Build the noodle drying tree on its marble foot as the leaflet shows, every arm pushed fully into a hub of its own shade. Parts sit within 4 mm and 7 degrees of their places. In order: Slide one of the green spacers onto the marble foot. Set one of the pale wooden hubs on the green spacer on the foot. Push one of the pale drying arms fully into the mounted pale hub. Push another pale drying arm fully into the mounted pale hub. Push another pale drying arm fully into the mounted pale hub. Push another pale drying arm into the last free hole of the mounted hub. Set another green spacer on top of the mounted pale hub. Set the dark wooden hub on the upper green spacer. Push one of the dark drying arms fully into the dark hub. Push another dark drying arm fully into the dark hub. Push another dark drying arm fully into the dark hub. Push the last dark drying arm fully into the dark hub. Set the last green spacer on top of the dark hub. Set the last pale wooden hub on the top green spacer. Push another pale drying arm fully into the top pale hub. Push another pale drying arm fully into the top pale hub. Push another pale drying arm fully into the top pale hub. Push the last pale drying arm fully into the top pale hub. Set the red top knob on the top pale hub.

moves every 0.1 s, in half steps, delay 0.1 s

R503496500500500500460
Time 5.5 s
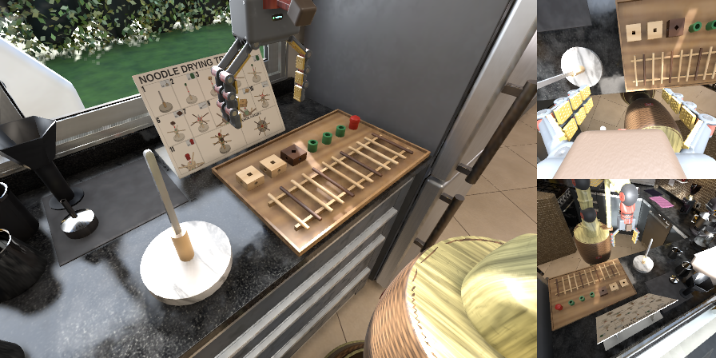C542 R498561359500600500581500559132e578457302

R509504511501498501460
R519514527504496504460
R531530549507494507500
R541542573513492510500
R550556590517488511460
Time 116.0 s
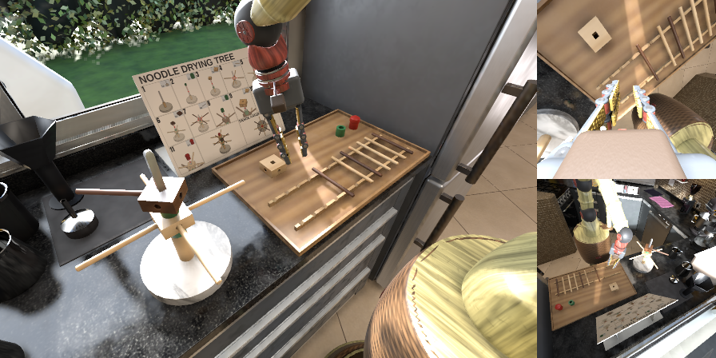C542 R516599380526597503596474513028e560469321

R602556532500438503500
R584554525500448503500
R563552519501460501500
R538548509500476500500
R518540504500488500500
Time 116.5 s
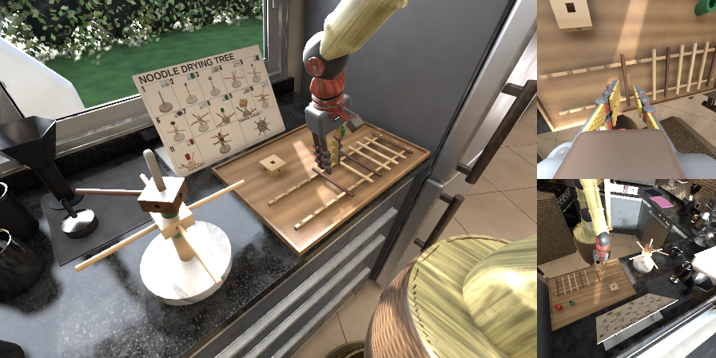C542 R539613388518597513578477558028e569469322

R508524500
hold
hold
hold
R503512500
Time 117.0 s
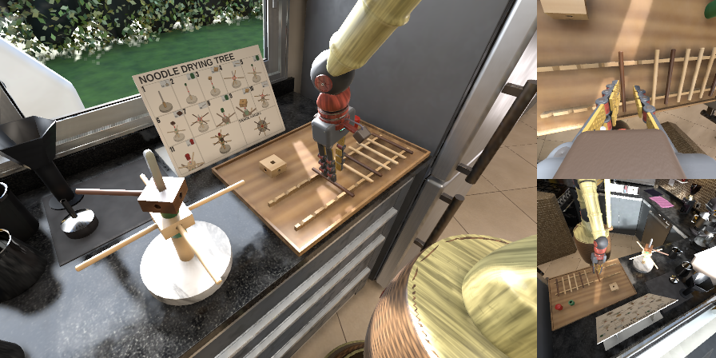C542 R541619388518597514575477562028e568471325

R501528501
R501534501
R501530499
R503522497
R503516497
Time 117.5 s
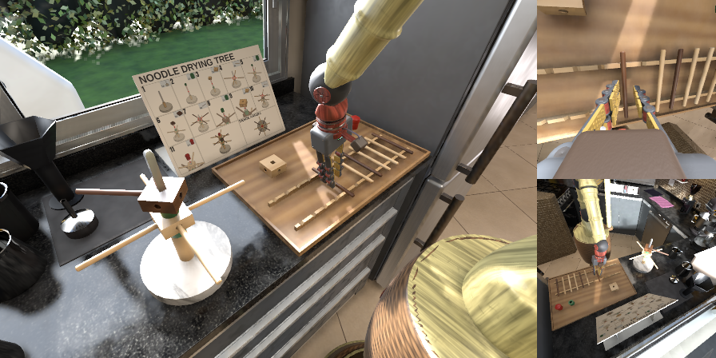C542 R541626389518597514575477562028e566474329

R504508499
R503502500
hold
R501498499501500501472
hold
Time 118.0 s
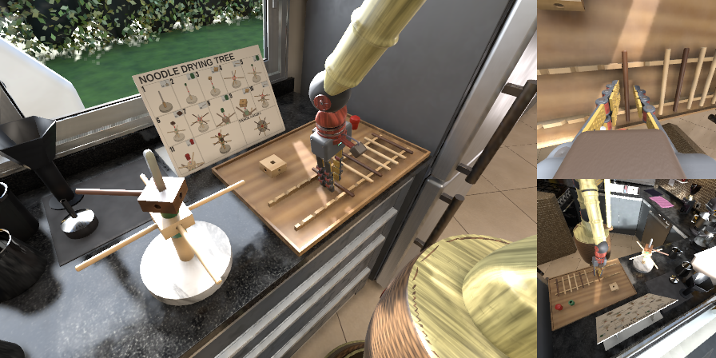C542 R541628388518597514575477562028e565475330

R503496500500500500500
hold
hold
hold
hold
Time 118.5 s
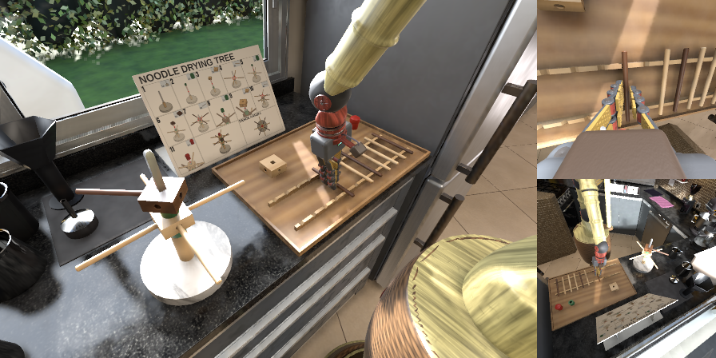C542 R541628388518597515575477562009e565475330

hold
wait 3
R501498499
hold
hold
R501476499
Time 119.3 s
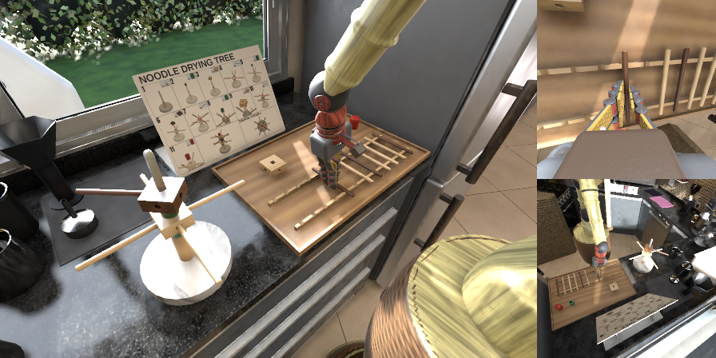C542 R541628388518597515575477562008e565475330

R500452497
R493428487500502500500
R483420472499506501500
R461430448497512503500
R441446426496516504500
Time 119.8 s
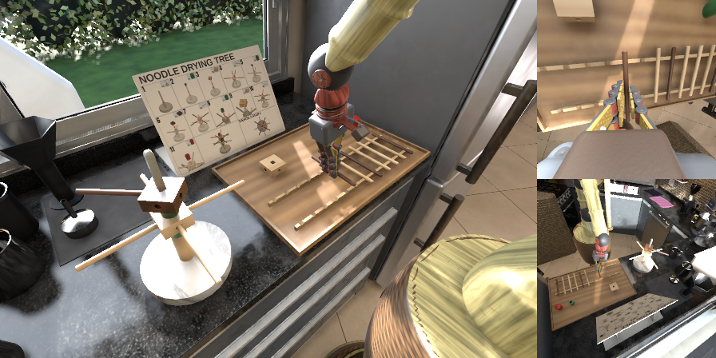C542 R538614385517597514577478559008e569469322

R426460407496520504500
R419462400494522506500
R418464395493522507500
R419462397494522509500
R420462395494522509500
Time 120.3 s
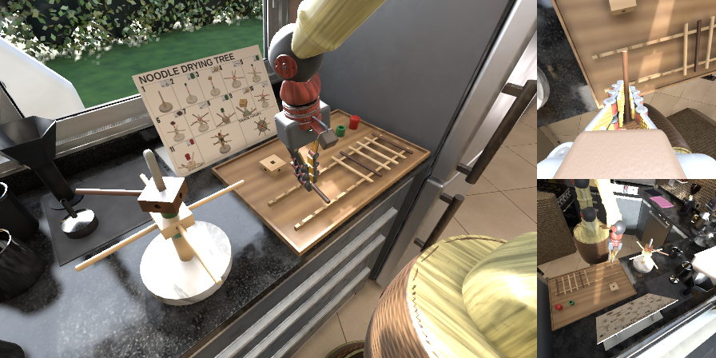C542 R518603360515598509588482545008e570465309

R420462395494522509500
R418462395493524507500
R418462395494524509500
R418462395496522507500
R420462395496522507500
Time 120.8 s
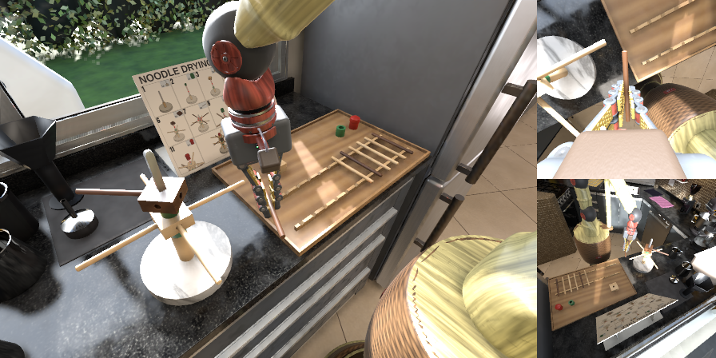C542 R496594333511599504596489527008e568463301

R419464397496522507500
R415464398496522510500
R413464400497524509500
R409466404497524509500
R405470414497522509500
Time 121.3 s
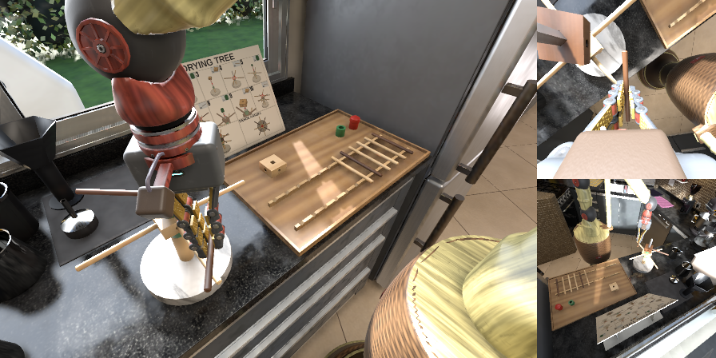C542 R474585306506600502600494507008e562463295

R405476428497522509500
R416484458499518507500
R433492488497514506500
R461498515499508504500
R482498530
